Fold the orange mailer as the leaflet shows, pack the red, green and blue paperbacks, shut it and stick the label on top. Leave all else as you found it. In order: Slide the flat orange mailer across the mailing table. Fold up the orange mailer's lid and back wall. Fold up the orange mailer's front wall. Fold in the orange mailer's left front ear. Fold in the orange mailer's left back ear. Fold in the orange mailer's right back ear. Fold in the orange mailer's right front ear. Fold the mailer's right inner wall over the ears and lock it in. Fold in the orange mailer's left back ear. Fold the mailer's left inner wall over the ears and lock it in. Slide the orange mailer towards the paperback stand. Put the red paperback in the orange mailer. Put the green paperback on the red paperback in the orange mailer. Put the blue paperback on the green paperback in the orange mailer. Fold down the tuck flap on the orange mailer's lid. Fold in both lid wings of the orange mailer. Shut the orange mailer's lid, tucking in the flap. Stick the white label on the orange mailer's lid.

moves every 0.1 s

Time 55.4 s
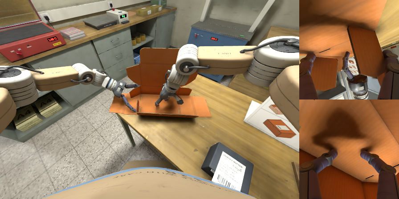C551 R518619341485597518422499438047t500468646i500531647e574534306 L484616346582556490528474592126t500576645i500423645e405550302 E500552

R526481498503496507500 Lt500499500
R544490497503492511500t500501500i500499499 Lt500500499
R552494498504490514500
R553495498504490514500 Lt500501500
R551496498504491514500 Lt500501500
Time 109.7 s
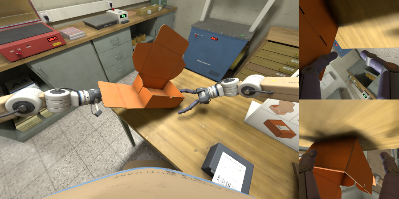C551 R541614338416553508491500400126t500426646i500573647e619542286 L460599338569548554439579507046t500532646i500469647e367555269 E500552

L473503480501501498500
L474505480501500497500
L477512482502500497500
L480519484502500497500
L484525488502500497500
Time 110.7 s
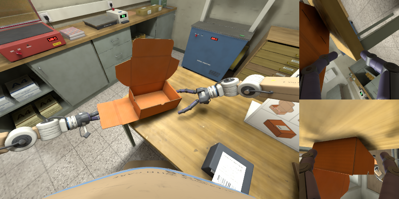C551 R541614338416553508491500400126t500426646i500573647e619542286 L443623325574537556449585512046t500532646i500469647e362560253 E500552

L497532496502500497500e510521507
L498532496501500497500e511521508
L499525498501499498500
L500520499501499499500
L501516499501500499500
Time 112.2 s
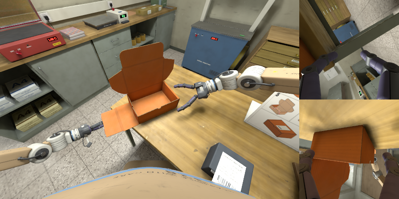C551 R537606341418557506499509400126t500421643i500578644e617538288 L434645321577530556453586518046t500532646i500469647e369574253 E500552

R479466510512489492500t500497498 L478495503508507506500
R481471509511489492500 L487494510510509508500
R484477507510489492500 L491493513510509509500
R487484503509488491500 L494493514510509509500
R488489501509488490500 L496492514510509509500
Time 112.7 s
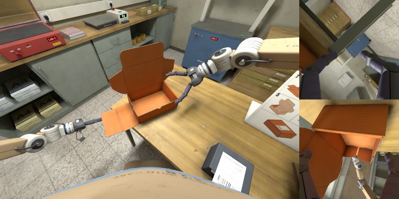C551 R528594345428569501524526406126t500419642i500581643e607524294 L428642327581532549446573541046t500532646i500469647e369571257 E500552

R489493501508488490500 L497493514510509509500
R490495500508488490500 L497493514510509509500
R491496499508488489500 L498492515510509509500
R491497498507489489500 L498493515509508509500
R492498498507489489500e475491506 L498493515510509509500
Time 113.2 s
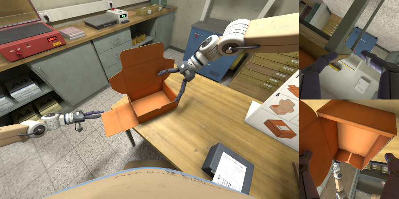C551 R522593345443582498549531419126t500419642i500581643e593514298 L426639336583537542444555562046t500532646i500469647e370568264 E500552

R492499497507488489500e475495506 L499493515510509508500
R492500497507488489500e471492505 L500492516510509509500
R491500497507488489500 L500492516510509509500
R492501497507488489500 L500493516510508509500
R493501497507489489500e469495502 L501493516510508509500
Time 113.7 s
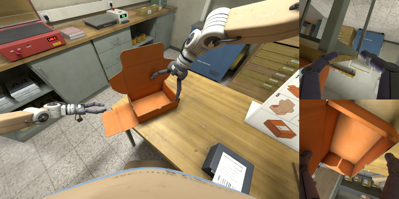C551 R518594344462592498572528437126t500419642i500581643e579509300 L426637345583543536449532580046t500532646i500469647e374565273 E500552

R492501497507489489500e471497501 L501492516509509509500
R492501496507488489500e470497500 L502492516509509509500
R492500496507488489500e469497499 L502492516510509509500
R492501496507489489500e469497497 L501493516510508509500
R492501496507488489500e467496495 L502492516510509509500
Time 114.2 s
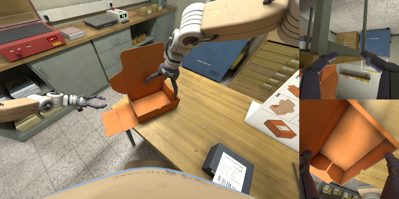C551 R514596343482598504589518457126t500419642i500581643e565506299 L426634354581550531460509591046t500532646i500469647e380561282 E500552

R493501497507489489500e470499495 L502493515509508508500
R497500498504493493500 L502494509506505505500
hold
R501499498
hold
hold
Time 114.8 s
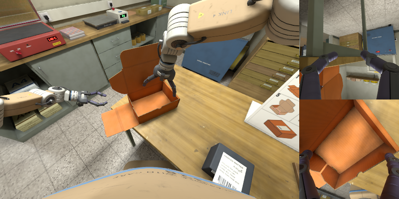C551 R512596343490599507593512466126t500419642i500581643e557505297 L427632357580553529466500594046t500532646i500469647e383560286 E500552

hold
R502499498
L502498497
hold
L501498498
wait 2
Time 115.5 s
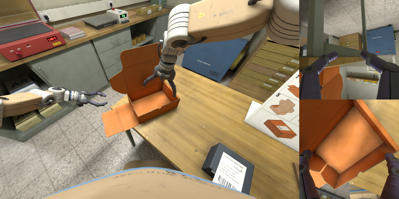C551 R512596342490599507593512466126t500419642i500581643e557505297 L427633357580553529466500594046t500532646i500469647e383560285 E500552

R502517498e501516507
R502535498e500529512
R501541499e498533512
R501538499501502500500e499532510
R501527498500508501500e501525507
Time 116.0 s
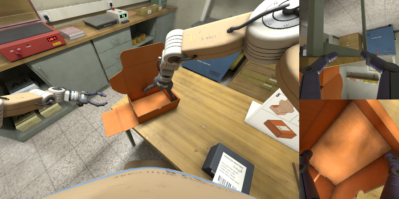C551 R513613342490599507593512465126t500419642i500581643e558518302 L427633357580553529466500594046t500532646i500469647e383560285 E500552

R502514498500514502500e502516504
R503505497499515501500
R504502496498512500500
R504501496497511499500
R505501495497511499500
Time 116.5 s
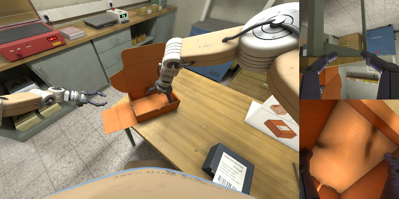C551 R514617342490599506582511444126t500420642i500579644e559522303 L426632357580553529466500594046t500532646i500469647e383559285 E500552

R505500495497511499500
R505500496497511499500t500499500i500502499
R504501496497511500500
R504501495496511500500i500503498
R504501495496511499500
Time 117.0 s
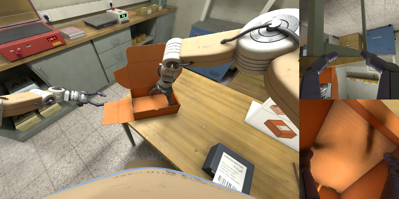C551 R515618340492600502569507428126t500420643i500578644e559524304 L427632357580553529466500594046t500532646i500469647e383559285 E500552

R504501495497512499500t500498499i500504497
R504500495497511500500i500505497
R504500495497511500500i500506497
R504501496497511500500
R503501496497510500500i500506498
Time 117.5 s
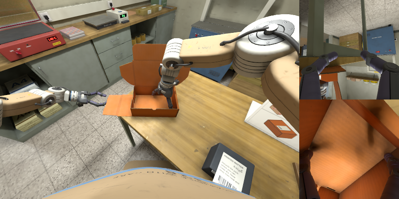C551 R517619338493600498552502415126t500419642i500580643e559526304 L427632357580553529466500594046t500532646i500469647e383559285 E500552

R503500496497507500500i500505498
hold
R501499498500500500500t500498499i500505498
hold
hold
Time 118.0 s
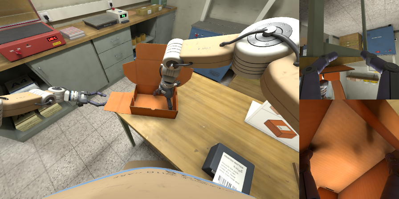C551 R517620337493600496547500412126t500419642i500582642e560527304 L427632357580553529466500594046t500532646i500469647e383559285 E500552

hold
Ri500502499
R501500498 L508498501
R500503498500499500500i500501499 L519497505500502500500
R500506499 L526496507500504500500
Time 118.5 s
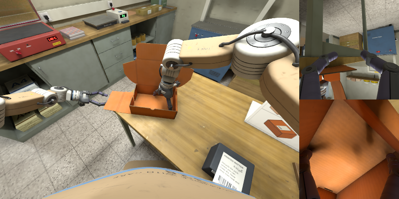C551 R517620337493600496548500412126t500418642i500583642e559528305 L430632358580552528467500594046t500532646i500469647e385560287 E500552

R500507499500498500500i500499500 L529496508500504501500
R500505498t500501500i500498501 L522489506
Rt500502501i500497502 L513474502500500500500
Rt500506503i500492504 L505465498498498499500
Rt500512505i500482507 L506462497497497498500
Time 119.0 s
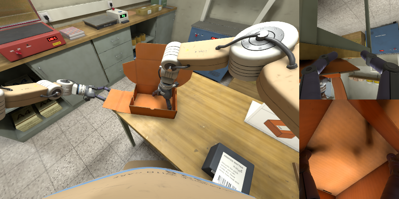C551 R516622338493600496549500413126t500417641i500584641e558529305 L439624361581553526469501595046t500532646i500469647e385553290 E500552

Rt500519507i500471509 L509462496494494497500
L511464495490491495500e488478493
Ri500473508 L512469495488489494500e490483493
Rt500515505i500476507 L513477494488488494500e491490492
Rt500511504i500480506 L514483493488488493500e492495492
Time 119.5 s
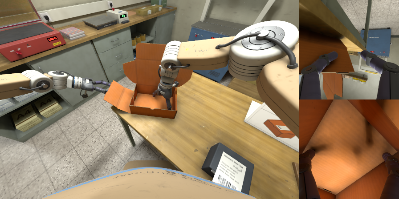C551 R516621338493600496549500413126t500424644i500576644e558528305 L445608359580551531454521586046t500532646i500469647e378543285 E500552

Rt500507503i500487505 L513486493488488493500
Rt500503501i500492503 L513488492488488494500
Rt500501500i500496502 L514488492489488494500
Rt500499500i500498501 L514490492488488494500
Rt500499500i500500501 L514492491488488494500
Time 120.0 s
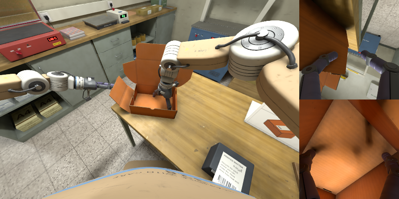C551 R516621338493600496549500413126t500424644i500575645e558528305 L451602356578549538440544566046t500532646i500469647e374542281 E500552

Rt500498500i500501500 L514494491488488494500
Rt500498499i500501499 L514496491488488494500
Ri500502499 L515496491488488493500
Rt500498499 L515496491489488494500
R502506498 L516497492488488494500
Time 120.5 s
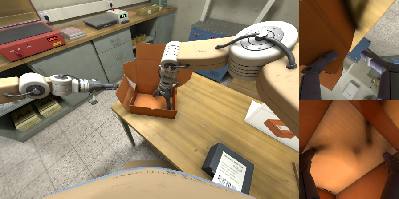C551 R516621338493600496549500413126t500422643i500577644e558529305 L459600351574549545434564539046t500532646i500469647e373543280 E500552

Ri500502500 L517499491488488494500
L518500491488488494500
L519501492488488494500
Rt500499499 L516500494491491495500
L509499496496496498500
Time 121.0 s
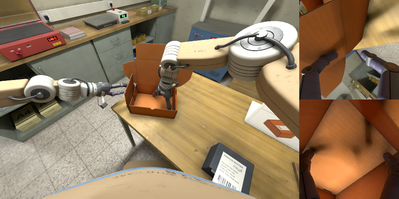C551 R516621338493600496549500413126t500421643i500578644e558529305 L467600348570552549436577510045t500532646i500470647e375545282 E500552

hold
Rt500499500i500501499 L501499499500500500500
Li500498500
L509498498501499502500
L523498497503498504500
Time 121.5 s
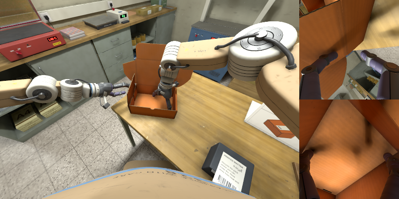C551 R516621338493600496549500413126t500420643i500578643e558529305 L470600347568552551435576509046t500532646i500469646e376545283 E500552

L530501496504498508500e521497522
L529507495505497513500e529494527
L523510495505497517500
L514509496505498519500i500494502
L507507497505499519500
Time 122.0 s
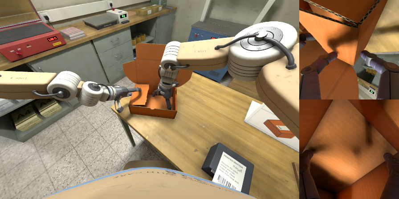C551 R516622338493600496549500413126t500420643i500578643e557529305 L480604346551563559418556512047t500532646i500468647e389542295 E500552

L505506498504499519500
L505506499504499519500
L504507499503499520500i500501500
L503509499503499520500
L502510499503499520500i500502500
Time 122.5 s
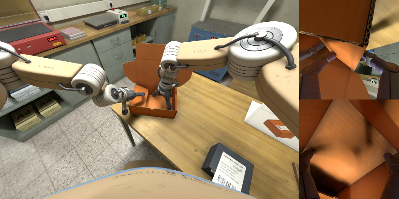C551 R516622338493600496549500413126t500420643i500578643e557529305 L481609345528572564404524514049t500532646i500466647e409535305 E500552

L501514500502500519500i500503500e547493510
L500519500502500520500e548501507
L499516500502499516500t500495500i500501500e539506502
L499508500502499508500
L498502500502500503500t500495500
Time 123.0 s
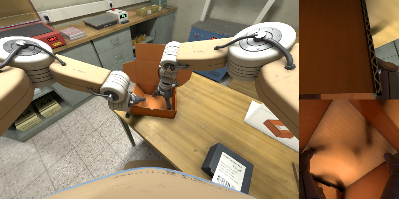C551 R516622338493600496549500413126t500420642i500578643e557529305 L480616346510574567401500514045t500527646i500466647e428535307 E500552

L497500501501500502500t500495500
L497500501501500502500t500495500
L498500501502500501500t500495500
L498500501502500501500t500495500i500501500
L498500502t500495500
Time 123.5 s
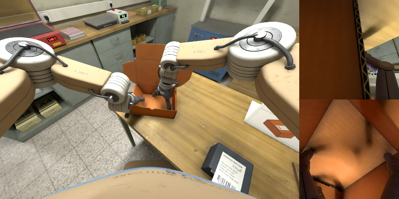C551 R516622338493600496549500413126t500420642i500578643e557529305 L479617347508572569401497515039t500520646i500464647e429536307 E500552

L498500501501499501500t500495500
L498500501501499501500t500495500i500501500
L498499501502500501500t500495500
L498499501502500502500t500495500
Lt500495500i500501500
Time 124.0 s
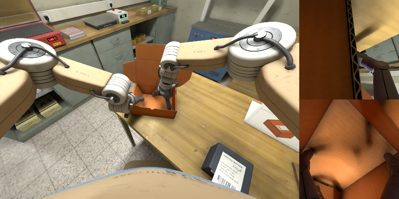C551 R516622338493600496549500413126t500420642i500578643e557529305 L478617348507571570401495514033t500512646i500463647e429536307 E500552

L500499500t500495500
Lt500495497i500510498
Lt500483491i500531492
Lt500473483i500547481
L501499499t500477486i500535486
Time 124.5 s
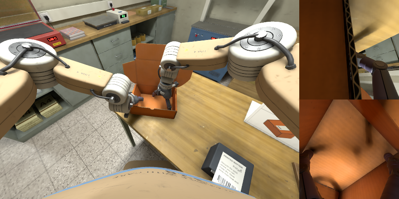C551 R516622338493600496549500413126t500420643i500579643e557529305 L477617348506571570401495514018t500508645i500473645e430537307 E500552

Lt500479490i500525492
Lt500477488i500526491
Lt500476486i500525489
Lt500476484i500527487
Lt500474482i500529485
L504500497500501501500t500480488i500522490
